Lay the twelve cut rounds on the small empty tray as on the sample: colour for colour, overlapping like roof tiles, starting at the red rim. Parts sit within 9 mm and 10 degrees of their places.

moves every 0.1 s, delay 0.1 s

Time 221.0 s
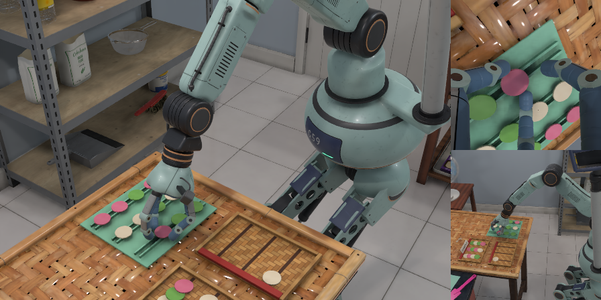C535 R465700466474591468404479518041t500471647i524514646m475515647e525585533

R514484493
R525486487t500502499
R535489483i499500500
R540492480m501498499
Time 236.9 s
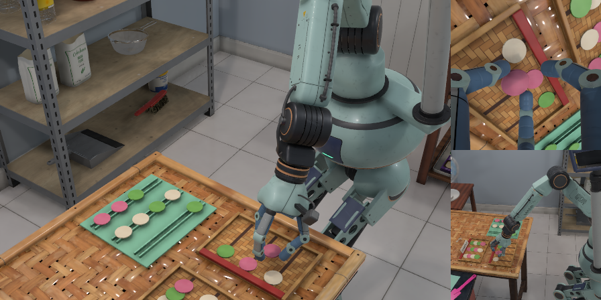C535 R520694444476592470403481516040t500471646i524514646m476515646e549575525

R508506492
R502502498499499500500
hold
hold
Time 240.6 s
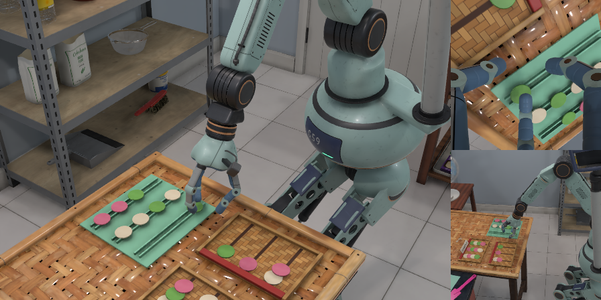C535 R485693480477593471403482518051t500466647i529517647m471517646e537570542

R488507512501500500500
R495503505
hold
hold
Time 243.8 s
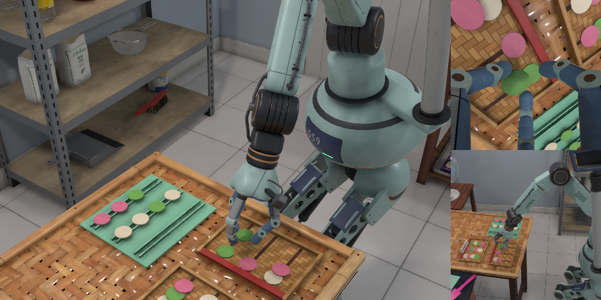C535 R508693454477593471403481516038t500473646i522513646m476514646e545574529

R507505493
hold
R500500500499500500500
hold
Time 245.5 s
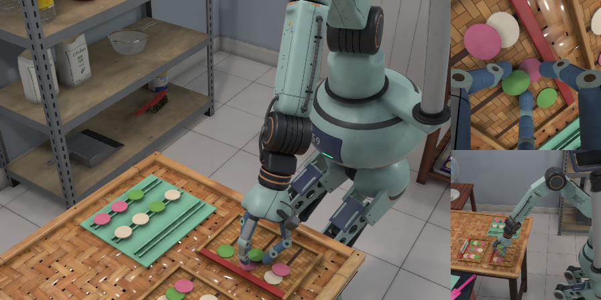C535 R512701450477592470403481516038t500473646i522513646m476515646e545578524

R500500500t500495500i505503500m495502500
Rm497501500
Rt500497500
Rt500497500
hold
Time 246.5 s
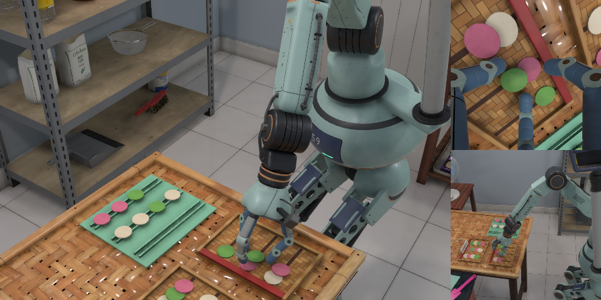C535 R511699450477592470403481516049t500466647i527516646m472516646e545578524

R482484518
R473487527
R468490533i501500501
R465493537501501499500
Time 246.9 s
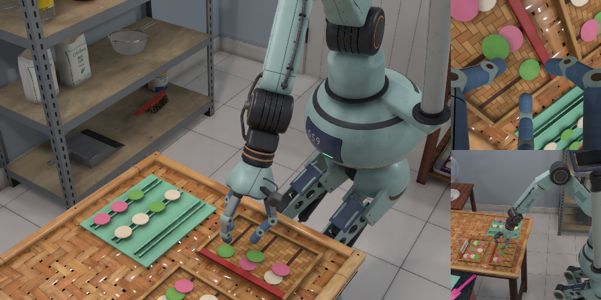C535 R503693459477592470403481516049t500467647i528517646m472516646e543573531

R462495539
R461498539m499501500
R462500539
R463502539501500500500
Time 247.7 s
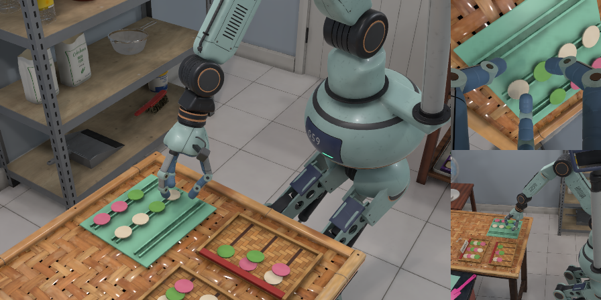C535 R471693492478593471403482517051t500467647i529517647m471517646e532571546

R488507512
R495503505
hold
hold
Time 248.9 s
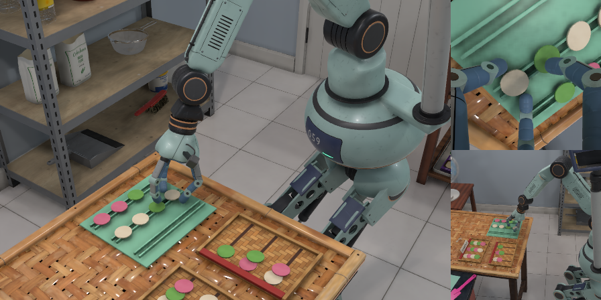C535 R467701496478593471403482518050t500468646i529517647m471517646e526575546

hold
Rt500504500i495497499m503497500
R500501500
hold
Rt500504500m504498500
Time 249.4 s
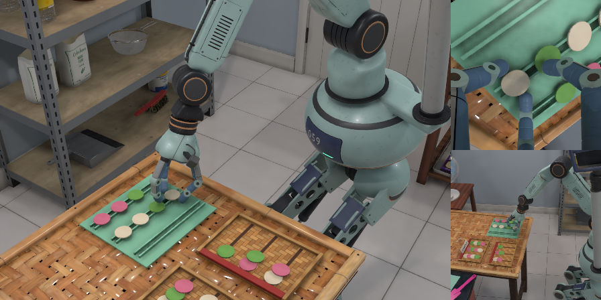C535 R467701496478593471403482518044t500470646i525514646m473515646e526575546

Rt500501500m501500500
Rt500501500i499499500m501500500
R499500500t500501500
R499497500m501499500
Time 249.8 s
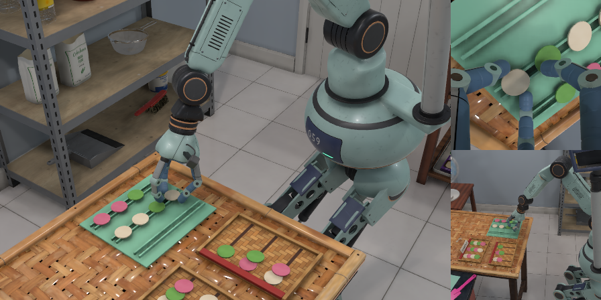C535 R467701496478593471403482518041t500471647i524514646m475515646e526575546

R500492499i499500500
R505486494t500501500
R512483487i499500500
R520485478500499500500t500502500
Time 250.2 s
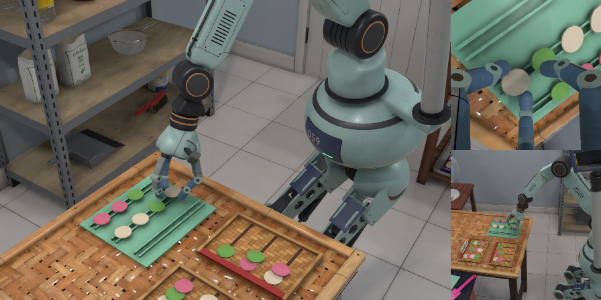C535 R469697494477593471403482518040t500472647i523513646m475515647e528573546

R526489470
R531493465500499500500i499499500m502499499
R533496462
R534498461499499501500
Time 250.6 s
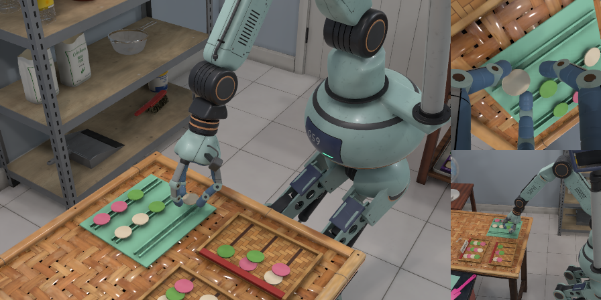C535 R480692481478593471403482517038t500473647i522513646m475515646e534571543

R534501462m501498500
R532503464t500502499
R529506468i499500500
R522508476
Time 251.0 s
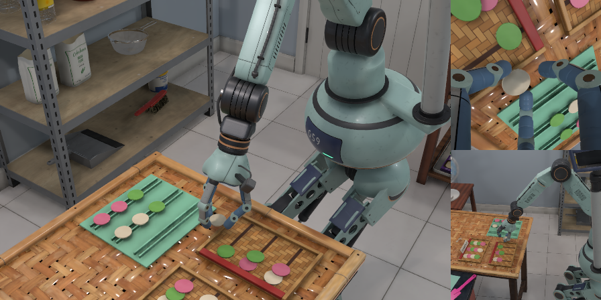C535 R495693464477593471403481516037t500473647i522512646m476514646e539572536

R515508484t500501500
R507505493
R502502498499499500500m502499499
R500500500
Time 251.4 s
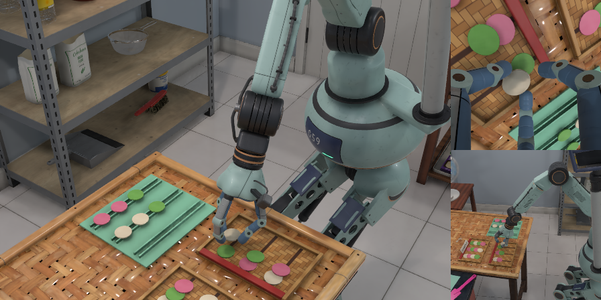C535 R500696458477593471403481516037t500473647i521512646m475514647e541575531

hold
R500501500i501500500m500499500
R500508500
R500513500
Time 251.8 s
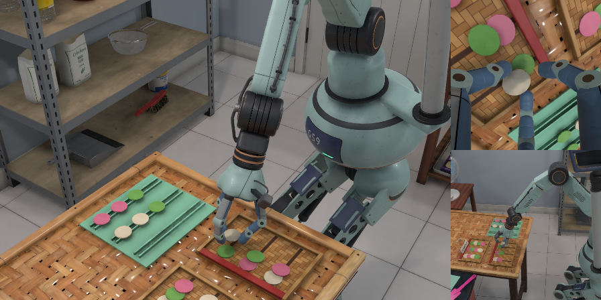C535 R500696458477593470403481515037t500473647i521512646m476515646e541575531

R501513500
R501509500
R500505500
hold
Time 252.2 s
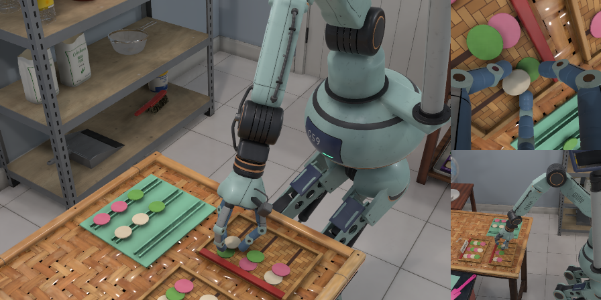C535 R500701458477593470403481515037t500473647i522512646m476514646e540577528

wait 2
R500500500
Rt500499500i501501500m499501500
Rt500496500i503502500m497502500
Rt500494500i505503500m495503500
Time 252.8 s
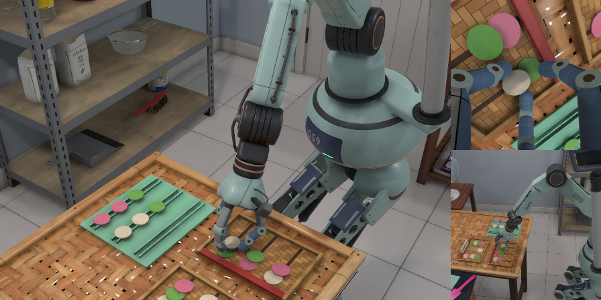C535 R500701458477593470403481515037t500473647i522512646m475515646e540577528

Rt500492500i506503500m495502500
Rt500493500m498501500
R500500500t500494500
hold
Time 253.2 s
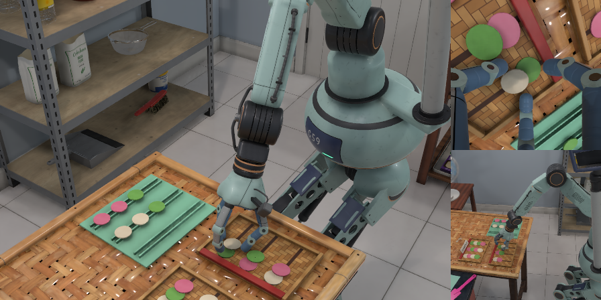C535 R500701458477593470403481515049t500467646i527516646m471517646e540577528

Rt500497501i501501501
R500500500
R500497500
R498492501t500499501
R492487503t500501500
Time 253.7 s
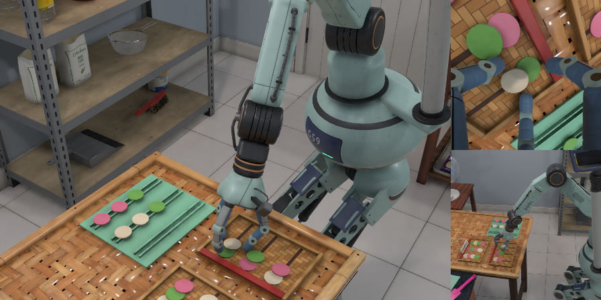C535 R500700458477593470403481515053t500464647i529517647m471517646e540577529

R483483506t500503500
R471484510499501500500
R460489514499501501500
R453493517499501501500
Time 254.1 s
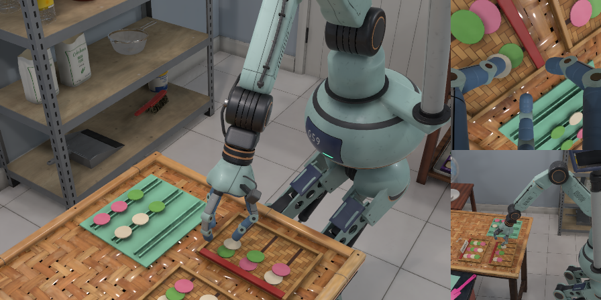C535 R493694461477592470403481516051t500466647i529517647m471517646e539574533

R451495518499501501500
R450498519499501501500
R449501519
R452503517499500501500
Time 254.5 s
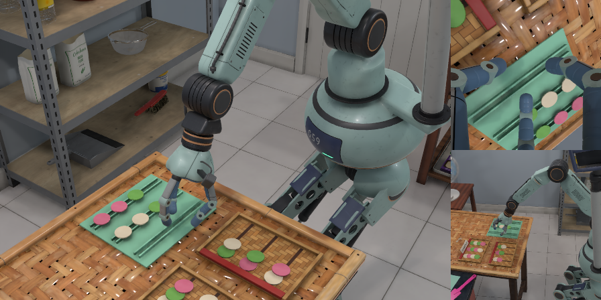C535 R472692469476592468404480518051t500466647i529517647m471517646e531577537

R459505515
R469507512499501502500
R479508508
R490505504
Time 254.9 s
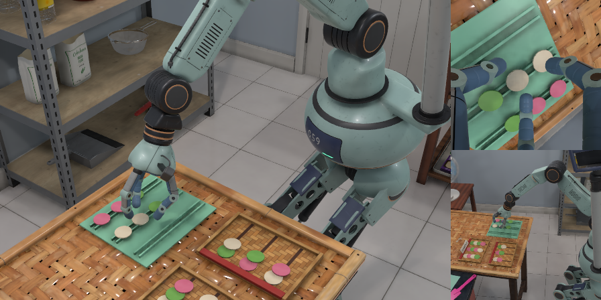C535 R454694475475591467404480518051t500466647i529517647m471517646e522582539

R497502501
R500500500
hold
R500501500
R501507500
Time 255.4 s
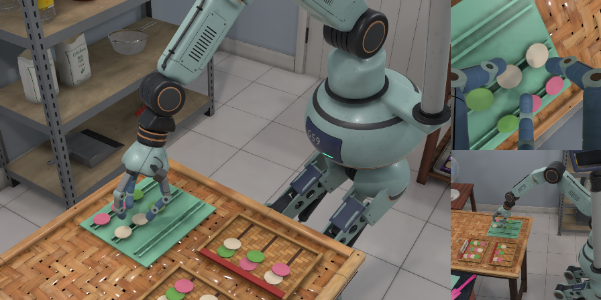C535 R451695476474591467404479519051t500466647i529517647m471517646e521584539

R501513500
R501514500
R500511500
R500506500
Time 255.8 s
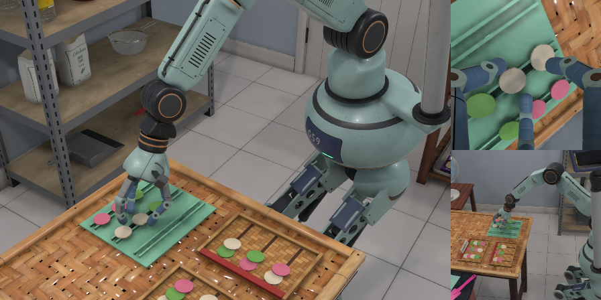C535 R452699476474591467404479519051t500466647i529517647m471517646e520586538

hold
hold
R500501500t500505500i495497500m504497500
hold
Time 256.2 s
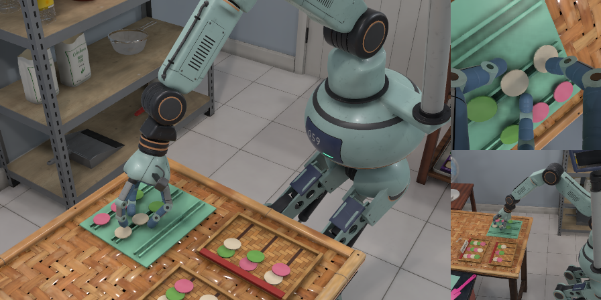C535 R452700476474591467404479519050t500467647i529517647m471517646e519586537

Rt500505500i495497500
Rt500502500i497499499
Rt500502500i498499499m502499500
Ri498499499
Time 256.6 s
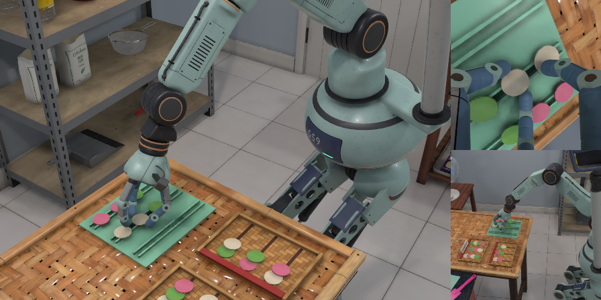C535 R452701476474591467404479519041t500472647i524514647m475515646e519586537

R499496500
R501491500t500502499
R507486497i499499500m502498499
R516484494
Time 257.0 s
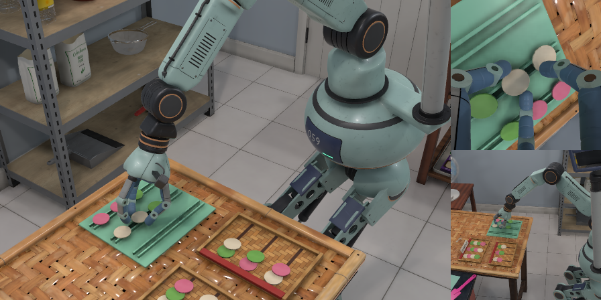C535 R452698476474591467404479519039t500473647i523513646m475515647e520585538

R527486489501500499500t500501500
R536489485
R541491482501499499500
R544494481
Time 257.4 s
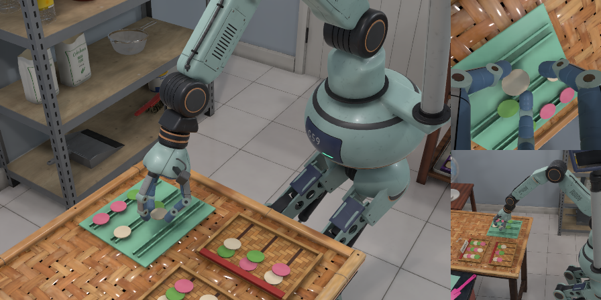C535 R465692471474591468404479519037t500473647i522513646m476514646e527579538

R546496480
R547497480m501498500
R547498481501499499500
R546499481
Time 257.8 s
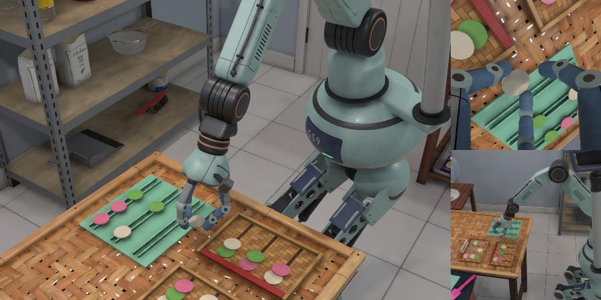C535 R485691462475592468404480517037t500473647i522512646m476514646e536575535

R547501481
R546502481501500499500
R546503481
R546505481
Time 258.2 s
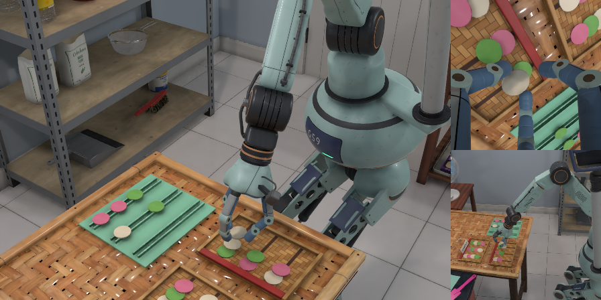C535 R505691454476592470403480516037t500473647i522512646m476514647e544573531

R543506483500500499500
R538507485
R528508488500499499500
R519509492
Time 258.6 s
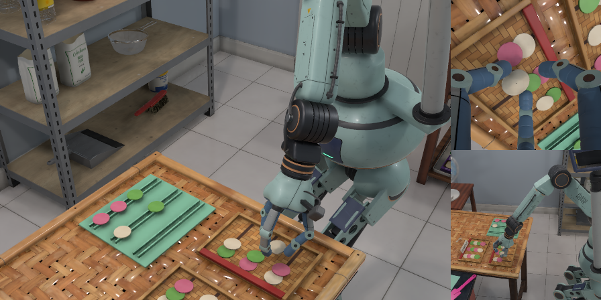C535 R523694447476592470403480516037t500473647i522512646m476514647e550574526

R510506496
R503501499500500499500
hold
hold
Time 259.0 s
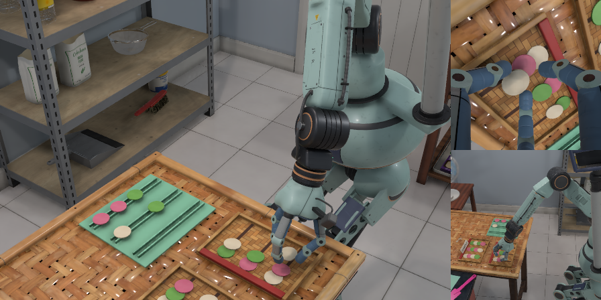C535 R527696445477593470403481516037t500473647i522512646m476514647e552575524

R499508500
R499514501
R499514501
R499509500t500502500
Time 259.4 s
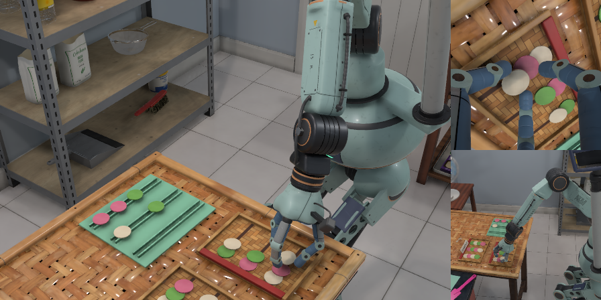C535 R527699446478593470403482516037t500473647i522512646m476514647e551577522

R500505500
hold
hold
Rt500500499m500499500
Rt500499500
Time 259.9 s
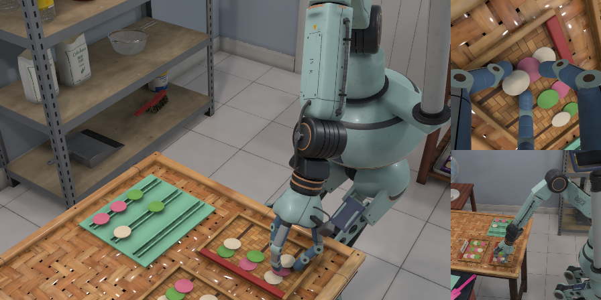C535 R526701446478593470403482516036t500474647i522512646m476514647e551578521

Rt500500501m500499500
R499500500t500499500i501501500m499501500
Rt500497500i503502500m497502500
Rt500495500i505503500m495503500
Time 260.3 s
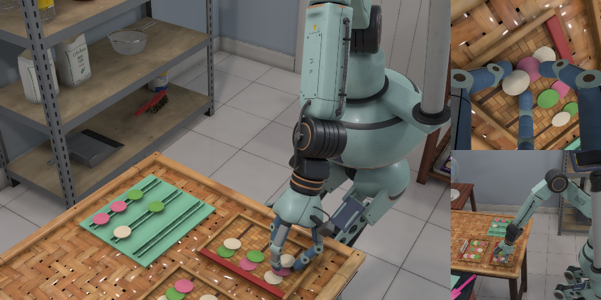C535 R526701446478593470403482516037t500473647i522513646m476514647e551578521

R500500500t500492500i506503500m494503500
Rt500492500m493503500
Rt500493500m494503500
hold
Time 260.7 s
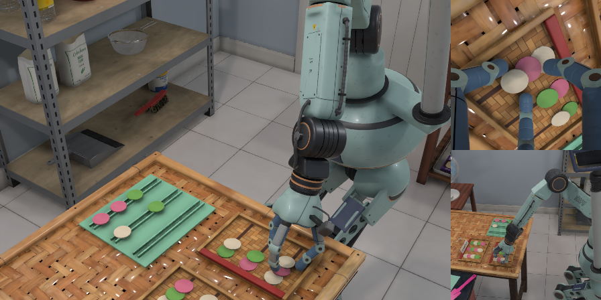C535 R526701446478593470403482516049t500467646i527516646m471517646e551578521

Rm498501500
R500500500t500501500i499500500m501499500
R500497500
R499493500m502499500
R492487503
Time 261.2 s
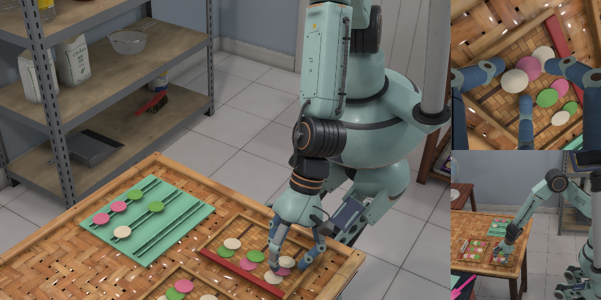C535 R526700446478593470403482516052t500465646i528516646m469518646e551577521

R484483507
R473485513500500501500
R463488517499501501500
R457491520
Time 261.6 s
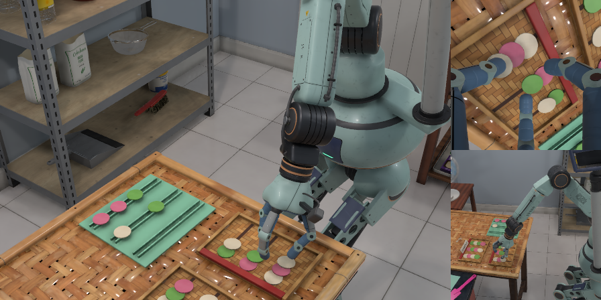C535 R519694449477593470403481516050t500466646i528516646m471517646e549574526

R454493522
R453494522500500501500
R452496522
R452497522499500501500
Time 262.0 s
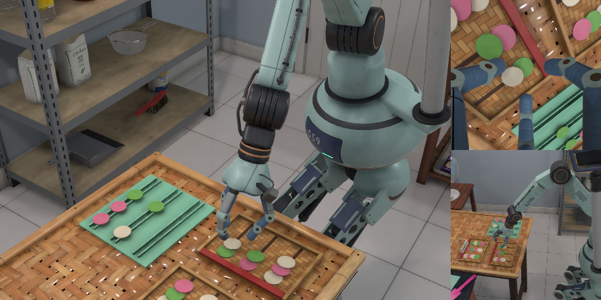C535 R500691458476592469403481517050t500466646i528516646m471517646e542572533

R452498522
R452499523500501501500
R452500523500501501500
R453501522499500501500
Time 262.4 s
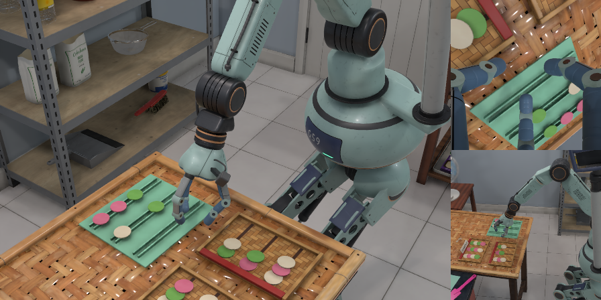C535 R479690468476592468404480518050t500466646i528516646m471517646e534574538

R453502522
R453503522500500501500
R453504522500501501500
R457505521
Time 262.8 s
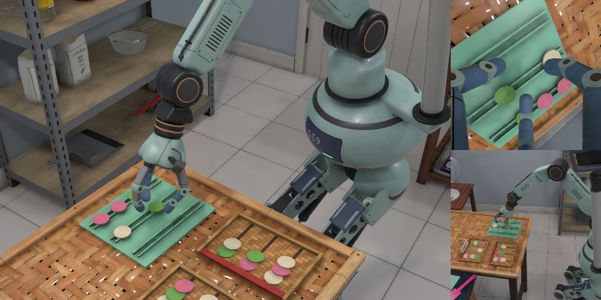C535 R458691477475591467404480518050t500466646i528516646m471517646e525578541

R461507519499500502500
R471509514
R480509509
R490505504
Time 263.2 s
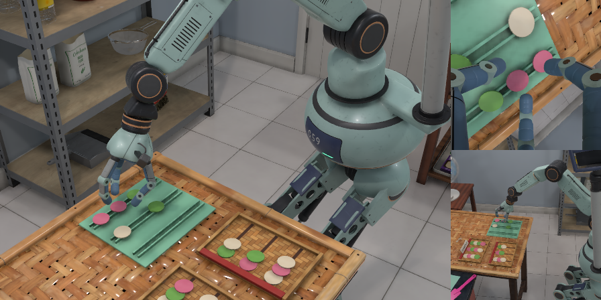C535 R441694485474590466404479518050t500466646i528516646m471517646e517585543

hold
hold
hold
R499507500
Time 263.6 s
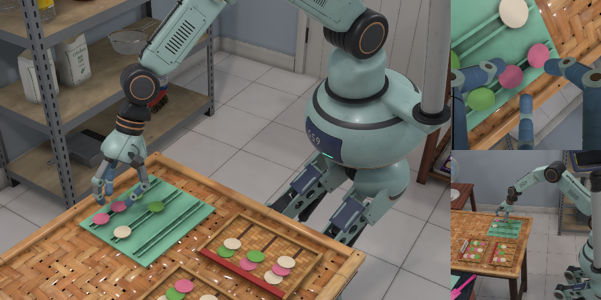C535 R439695486473590466404478518050t500466646i528516646m471517646e515586543

R499514500
R499514500
R500511500
R500506500
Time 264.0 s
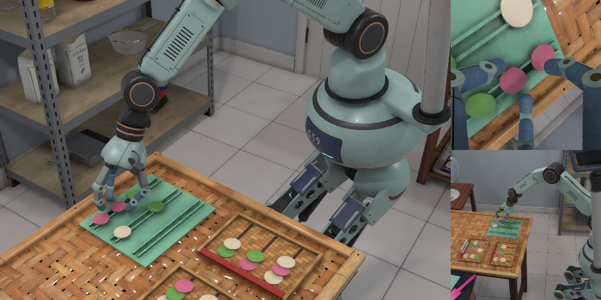C535 R438699486473590466404478518050t500466646i528516646m471517646e514589543

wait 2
Ri499499500
R500500500
hold
Rm500499500
R500501500
R500500500
R500497500m501500500
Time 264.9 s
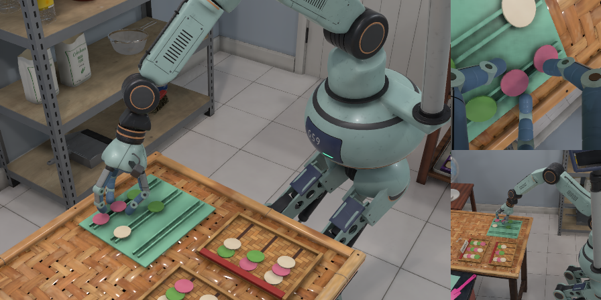C535 R439700486473590466404478518049t500466646i527515646m471517646e513590542

R501492499
R507486497
R516483493t500503501i497498501m503498501
R528485488501500499500
